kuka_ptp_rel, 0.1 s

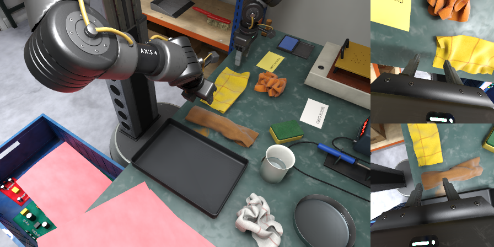R joints 57 38 -111 105 -29 -18 49, 358 -134 143, 0 47 -88, 100 0 0, 51. L joints 59 25 -120 95 -47 -32 -25, 344 199 70, -1 -1 -100, -1 -100 1, 60. Torso joints 945. Base. Camera 637 -634 741, -35 51 -79, 83 56 0

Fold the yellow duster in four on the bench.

R: PTP_REL {A1 0.00, A2 -0.03, A3 0.00, A4 0.04, A5 -0.02, A6 -0.06, A7 0.04}
L: PTP_REL {A1 0.02, A2 0.01, A3 0.04, A4 0.11, A5 -0.07, A6 -0.05, A7 0.08}
